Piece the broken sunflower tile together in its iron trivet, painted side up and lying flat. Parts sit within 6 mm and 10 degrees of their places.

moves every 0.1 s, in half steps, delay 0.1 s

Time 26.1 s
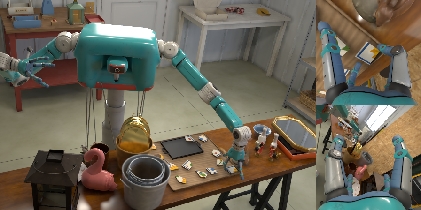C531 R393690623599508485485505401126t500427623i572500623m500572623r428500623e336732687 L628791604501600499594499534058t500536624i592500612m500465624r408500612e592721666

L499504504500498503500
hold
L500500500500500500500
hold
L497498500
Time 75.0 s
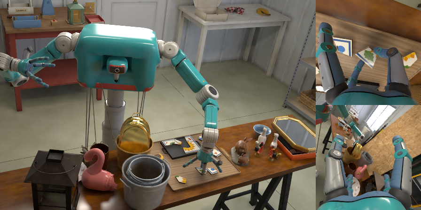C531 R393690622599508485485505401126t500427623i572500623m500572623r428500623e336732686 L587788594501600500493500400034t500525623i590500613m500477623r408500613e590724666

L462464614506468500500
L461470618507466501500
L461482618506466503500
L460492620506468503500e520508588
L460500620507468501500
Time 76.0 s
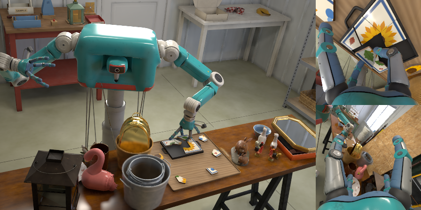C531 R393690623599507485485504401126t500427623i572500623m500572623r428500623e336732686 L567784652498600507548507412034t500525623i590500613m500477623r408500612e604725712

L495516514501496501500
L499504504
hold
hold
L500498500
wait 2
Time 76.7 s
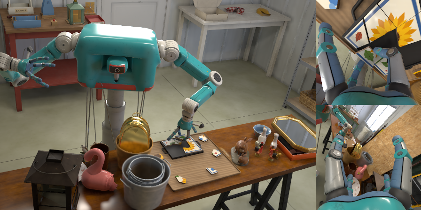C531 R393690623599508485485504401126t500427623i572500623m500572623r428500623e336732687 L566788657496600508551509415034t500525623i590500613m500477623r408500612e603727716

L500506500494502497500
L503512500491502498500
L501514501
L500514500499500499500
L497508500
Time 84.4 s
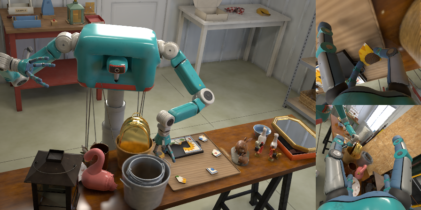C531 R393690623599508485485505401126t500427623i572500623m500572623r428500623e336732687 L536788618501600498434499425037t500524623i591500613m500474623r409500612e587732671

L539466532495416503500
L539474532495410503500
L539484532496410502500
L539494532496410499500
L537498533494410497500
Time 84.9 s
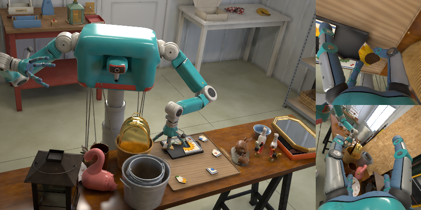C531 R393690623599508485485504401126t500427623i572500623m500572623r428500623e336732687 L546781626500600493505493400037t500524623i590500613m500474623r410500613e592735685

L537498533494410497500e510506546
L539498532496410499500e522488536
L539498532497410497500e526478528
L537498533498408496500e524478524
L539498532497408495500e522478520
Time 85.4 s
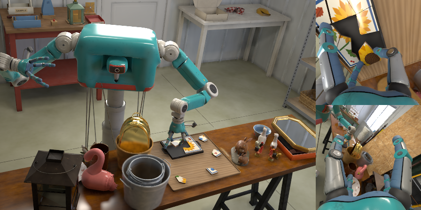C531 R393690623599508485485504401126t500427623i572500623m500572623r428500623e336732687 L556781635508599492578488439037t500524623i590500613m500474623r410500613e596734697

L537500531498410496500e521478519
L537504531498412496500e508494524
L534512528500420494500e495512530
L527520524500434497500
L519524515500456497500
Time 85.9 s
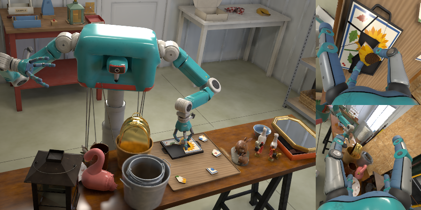C531 R393690623599508485485504401126t500427623i572500623m500572623r428500623e336732687 L567783643516599500597484516037t500524623i590500613m500474623r410500613e599732704

L510526509501474499500
L504516504
L501504501500498500500
hold
hold
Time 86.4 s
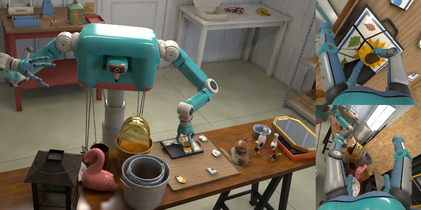C531 R393690623599508485485504401126t500427623i572500623m500572623r428500623e336732687 L570788645516599504591484538037t500524623i590500613m500474623r410500613e597735707

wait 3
L499502501499498501500
L499506501499498504500
L501510501
L501510501
L500506500
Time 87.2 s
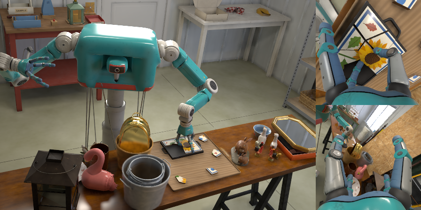C531 R393690623599508485485504401126t500427623i572500623m500572623r428500623e336732687 L570790646514599504591485539037t500524623i590500613m500474623r410500613e597735708

hold
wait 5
Lt500498500m500502500
Lt500501500m500501500
Lt500502500m500499500
Lt500503500m500497500
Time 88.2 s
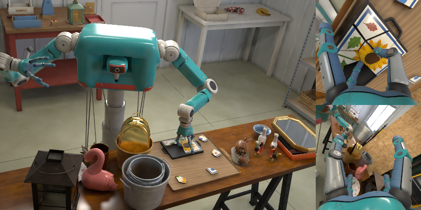C531 R393690623599508485485504401126t500427623i572500623m500572623r428500623e336732687 L570791645514599503591485539039t500525624i590500613m500473623r410500613e597735708

Lt500504500i501500499r499500499
Li503500498m500498500r497500498
Li504500497r496500497
Li504500497r496500497
Lr498500498
Li502500498
Lr498500498
Lr497500497
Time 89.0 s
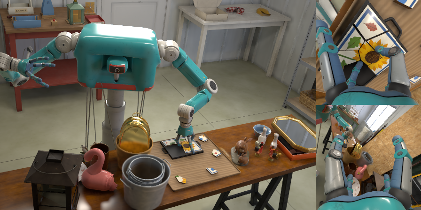C531 R393690623599508485485504401126t500427623i572500623m500572623r428500623e336732687 L570791645514599503591485539045t500530624i595500610m500471623r406500611e597735708

Li502500498
L501498501
L506498503
L507496504
L506496503
L503496503
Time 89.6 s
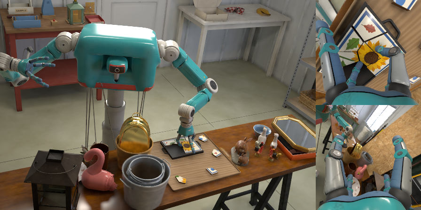C531 R393690623599508485485504401126t500427623i572500623m500572623r428500623e336732687 L571791646514599503591485539046t500530624i594500610m500471623r406500611e597735708

L500494500
L497486500
L499478501
L501482501
L501490501
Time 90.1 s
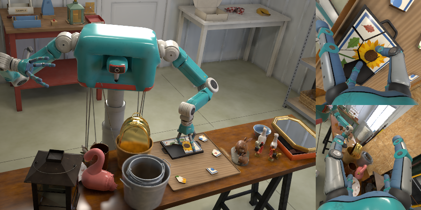C531 R393690623599508485485504401126t500427623i572500623m500572623r428500623e336732687 L571788646514599503591485539046t500530624i594500610m500471623r406500611e598734708

hold
hold
hold
L498482487500512500500t500501500m500499500
L495468469499530501500
L491464441499558504500
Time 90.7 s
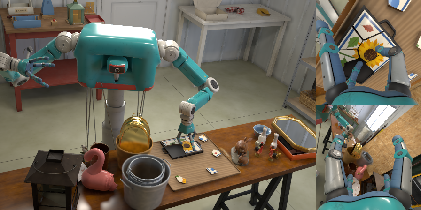C531 R393690623599508485485504401126t500427623i572500623m500572623r428500623e336732687 L571786645514599503592485536046t500530624i594500610m500471623r406500611e598733707

L488468417500582506500
L489480404500594506500
L487494400503598505500
L487498400503600505500
L486498399503600505500
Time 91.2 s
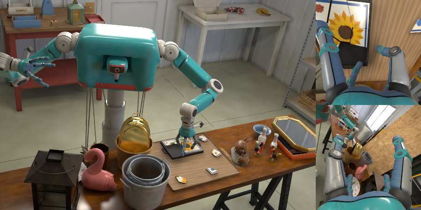C531 R393690623599508485484504401126t500427623i572500623m500572623r428500623e336732687 L568780623510599495592489464048t500530624i594500610m500470623r406500611e600726688

L486508399504600504500
L486516399504600504500
L486520399503602503500
L486522402504600501500
L488522411504588498500
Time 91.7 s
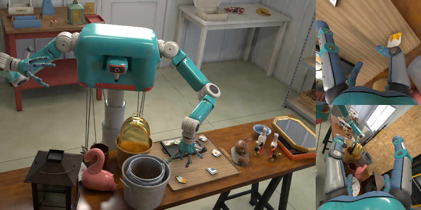C531 R393690623599508485484504401126t500427623i572500623m500572623r428500623e336732687 L564783594501600496524495403048t500530624i594500610m500470623r406500611e590721664

L490522427503572500500
L495526452501550499500
L499526475501528499500
L502516491500512500500
L501504499
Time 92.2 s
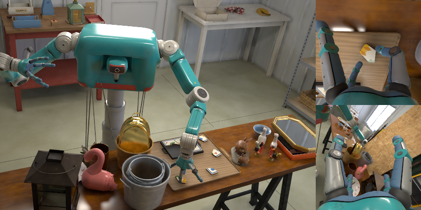C531 R393690623599508485484505401126t500427623i572500623m500572623r428500623e336732687 L561790577501600499467500406048t500530624i594500610m500470623r406500611e573719647

L501500501499500499500
L500498503
hold
hold
hold
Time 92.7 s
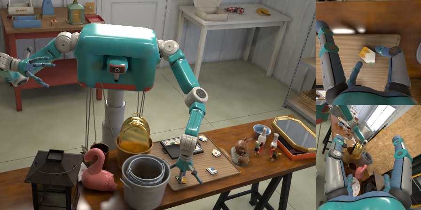C531 R393690623599508485485505401126t500427623i572500623m500572623r428500623e336732687 L561791577501600499466499406048t500530624i594500610m500470623r406500611e572719647

hold
L500502503t500495500i502500498m500505500r498500498
L502508504t500494500m500506500
L500508503t500494500
L499506501t500494500m500506500
Lt500494500m500506500
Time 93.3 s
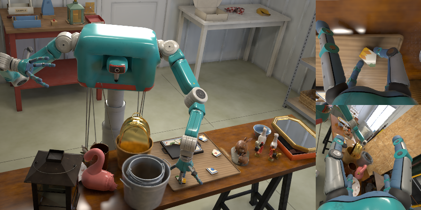C531 R393690623599508485485504401126t500427623i572500623m500572623r428500623e336732687 L561793577501600499466499406036t500524624i594500610m500475623r407500611e572720647

Lt500494500m500506500
Lt500497498i502500498m500504498
Li501500499m500504498r499500499
Li499500500
Lr500500499
L501488501
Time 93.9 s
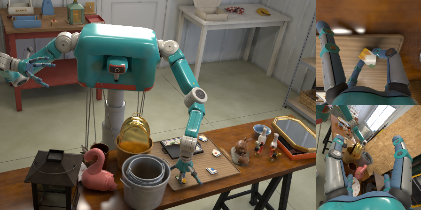C531 R393690623599508485485505401126t500427623i572500623m500572623r428500623e336732687 L561793577501600499466499406032t500522623i593500612m500477624r407500612e572720647

L500480503
L501470514500498500500
L499462534503494500500
L499460567506486500500i503500498r497500498e561504546
L499460594507480498500e570506563
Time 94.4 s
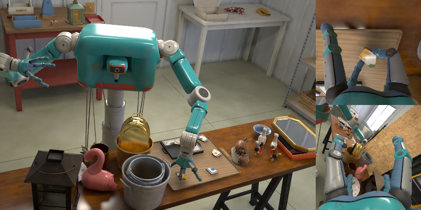C531 R393690623599508485485505401126t500427623i572500623m500572623r428500623e336732687 L561788581501600500468500405032t500522623i590500614m500477624r410500614e577719650

R500496503 L500462608508476497500e567502569
L498466611508476497500
L496480612510476498500
L496492612510476498500
L496500612510476498500
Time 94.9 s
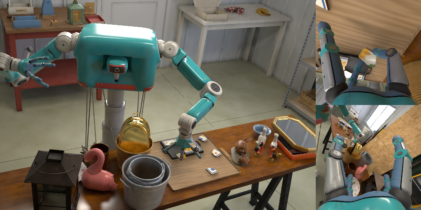C531 R393690623599507485485504401126t500427623i572500623m500572623r428500623e336732687 L561780609503600507489507401032t500522623i592500612m500477624r408500612e595719669

L498506611510476498500
L498514598508478500500
L499520579507482501500
L497526554506488500500
L499526531504494501500
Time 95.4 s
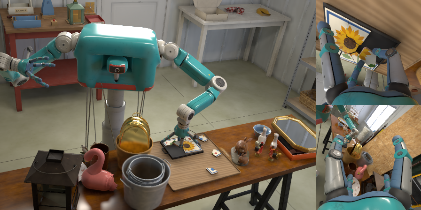C531 R393690623599508485485504401126t500427623i572500623m500572623r428500623e336732687 L560783636502599514509514401032t500522623i592500612m500477624r407500612e603719685

L498516514
hold
hold
hold
hold
L501498496500500503500
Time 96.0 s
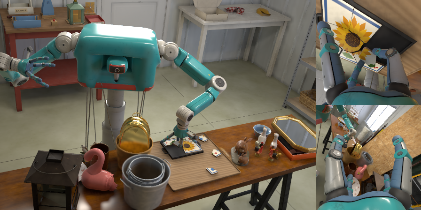C531 R393690623599508485485504401126t500427623i572500623m500572623r428500623e336732687 L560787640501599516512516402032t500522623i592500612m500477624r407500612e603720688

L501500493502500507500
L500506494
L501510499
L501512501
L501512501
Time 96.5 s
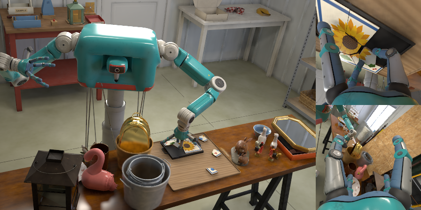C531 R393690623599508485485504401126t500427623i572500623m500572623r428500623e336732687 L560789639498598517511517402032t500522623i592500612m500477624r407500612e603721688

L503508503500502500500
L504502504500504500500
hold
hold
hold
hold
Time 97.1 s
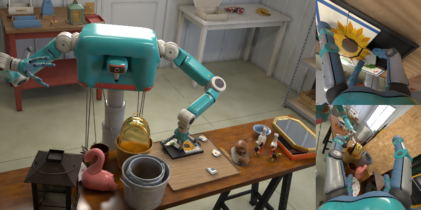C531 R393690623599508485485504401126t500427623i572500623m500572623r428500623e336732687 L561791640498598517510517402031t500522623i592500612m500477623r407500612e603721688

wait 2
Lt500498500
Lt500499500m500501500
Lt500501500m500499500
Lt500502500m500497500
Lt500503500m500496500
Li501500499r499500499
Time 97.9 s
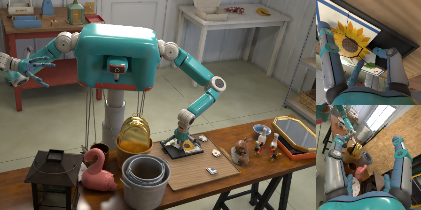C531 R393690623599508485485504401126t500427623i572500623m500572623r428500623e336732687 L561791640498598517510517402035t500524623i592500612m500476624r407500612e603721688

Lt500502500i502500498r498500498
hold
Li502500498
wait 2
L500498506
L500498508
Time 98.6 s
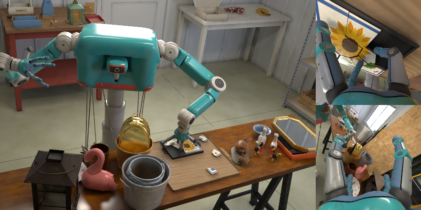C531 R393690623599508485485504401126t500427623i572500623m500572623r428500623e336732687 L561791640498598517510517402040t500526623i594500610m500473624r406500610e603721688

L500498508
L500496506
L500494503
L500490500
L500482500i501500500r499500499
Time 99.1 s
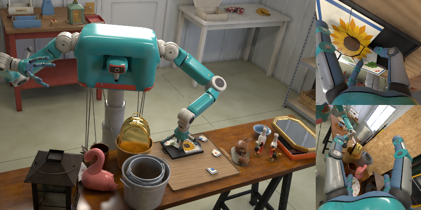C531 R393690623599508485485504401126t500427623i572500623m500572623r428500623e336732687 L561791641498598517510517402040t500526623i595500610m500473624r405500610e603721689

L500478500i501500499
L500484500
Li501500499r499500499
hold
hold
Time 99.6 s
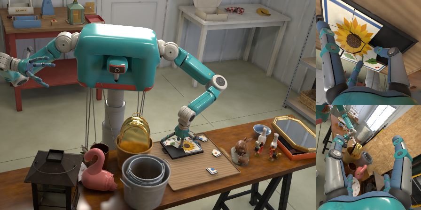C531 R393690623599508485485504401126t500427623i572500623m500572623r428500623e336732687 L561787641498598517510517402040t500526623i594500611m500473624r404500609e604719689

L513482512497512500500t500504500m500497500
L532468524494526500500
L562472545492546500500
L586482563487566502500
L600500574486578504500
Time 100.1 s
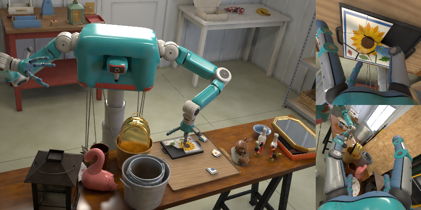C531 R393690623599508485485505401126t500427623i572500623m500572623r428500623e336732687 L571783648502599512484512402046t500530623i595500610m500470624r404500608e609711695

L602516575485580505500
L591522566486572506500
L575522554490560508500
L550524537495542506500
L529526521496524502500
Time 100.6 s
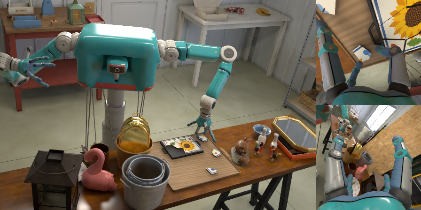C531 R393690623599507485485504401126t500427623i572500623m500572623r428500623e336732687 L595788665502600500427501432047t500530623i595500609m500470624r404500608e615684712

L513516509497510500500
hold
hold
hold
hold
L500504500500502500500
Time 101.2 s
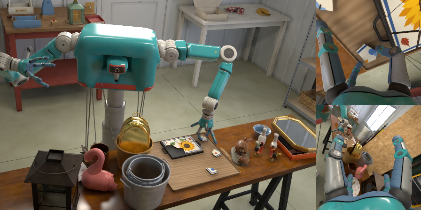C531 R393690623599508485485504401126t500427623i572500623m500572623r428500623e336732687 L598791667501600498422500437047t500530623i595500609m500470624r404500608e615683713

L503508500
L503510500
L501508501
L499504501
hold
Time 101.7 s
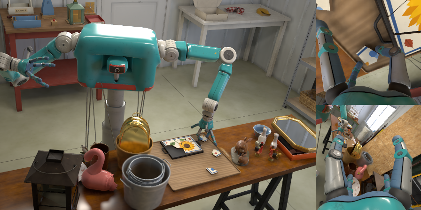C531 R393690623599508485485504401126t500427623i572500623m500572623r428500623e336732687 L598793667501600498422500438047t500530623i595500609m500470624r404500608e615686713

L500498500
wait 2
L500500500t500495500i501500499m500506500
Lt500494500
L500502500t500494500m500506500
Lt500494500m500507500
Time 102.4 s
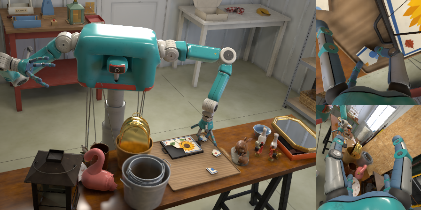C531 R393690623599508485485504401126t500427623i572500623m500572623r428500623e336732687 L598794667501600498422500438040t500527623i595500610m500474624r404500608e615687713

L501500501501498501500t500497499i501500499m500505498r501500501
Li499500500r502500502
L500500500500500500500i499500501r503500503
L500496500r504500503
L499488501r504500503
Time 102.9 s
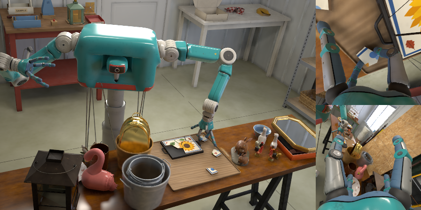C531 R393690623599508485485504401126t500427623i572500623m500572623r428500623e336732687 L598794666501600499422500437037t500525624i592500612m500475623r405500610e615687713

L500482500
L500482500
L499484499
L490480491501502499500
L478472477503504497500
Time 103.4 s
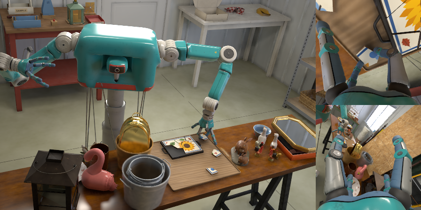C531 R393690623599508485485504401126t500427623i572500623m500572623r428500623e336732687 L598791666501600499422500437037t500525624i593500611m500475623r409500613e615684713

L454466453503508494500
L434466433502512491500
L423466421504514490500
L419470419504514490500
L419486419504514490500
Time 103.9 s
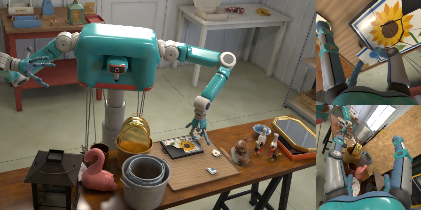C531 R393690623599508485484504401126t500427623i572500623m500572623r428500623e336732687 L584783652507600501417506444037t500525624i593500611m500475623r409500613e615694705

L422502422504514490500
L430514429502514491500
L442520442501510493500
L461526462501506496500
L478526480500504497500
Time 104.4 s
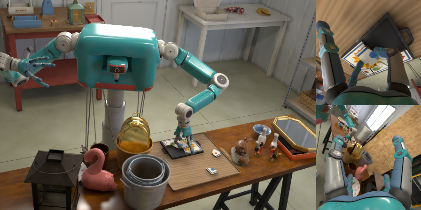C531 R393690623599508485484505401126t500427623i572500623m500572623r428500623e336732687 L564784632516599503412515455037t500525624i593500611m500475623r409500613e604716684

L491516492
hold
L500498503500500500500
L500498503
hold
hold
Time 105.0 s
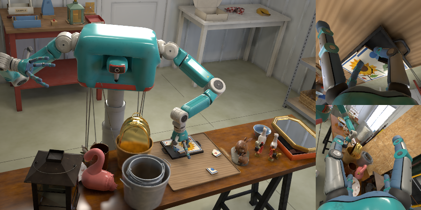C531 R393690623599508485485504401126t500427623i572500623m500572623r428500623e336732687 L561788629517598503412517456037t500525624i593500611m500475623r409500613e601720680

L500500503499500501500
L500504503499500504500
L500510503
L500512503
L503508503
L506502505500502500500
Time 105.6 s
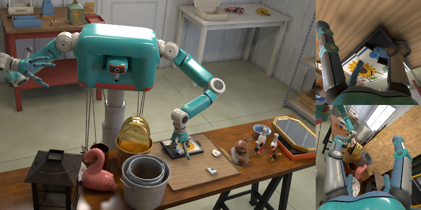C531 R393690623599508485485504401126t500427623i572500623m500572623r428500623e336732687 L561790630515599502411515456037t500525624i593500611m500475623r409500613e601721681

L506498505
hold
hold
hold
hold
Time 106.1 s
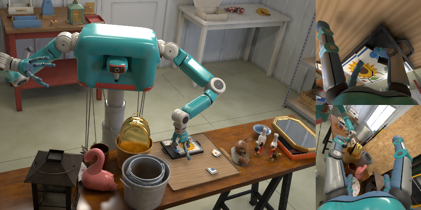C531 R393690623599508485485504401126t500427623i572500623m500572623r428500623e336732687 L562791630515599502411515457037t500526624i593500611m500476623r409500613e601720682

Lt500498499m500501500
Lt500499500m500501500
Lt500502500m500498500
Lt500503500m500497500
Lt500504500m500496500
hold
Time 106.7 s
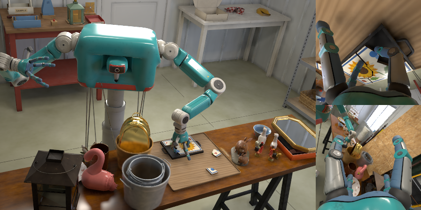C531 R393690623599508485485504401126t500427623i572500623m500572623r428500623e336732687 L562791630515599502411515457041t500528624i593500611m500474623r409500613e601720682

hold
Li501500499r497500498
Li502500498m500499500r496500497
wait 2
L504496501
L509496502
L510498504t500499500i503500497r499500499
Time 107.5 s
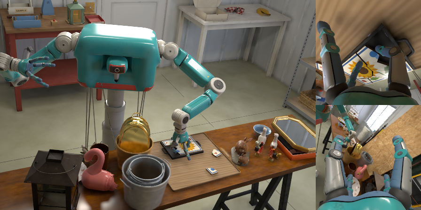C531 R393690623599508485485504401126t500427623i572500623m500572623r428500623e336732687 L563791630515599502411515457047t500530624i593500612m500471623r405500610e601720682

L507498504t500499499
L504494501
L500488500i502500498
L497482500
L497478500
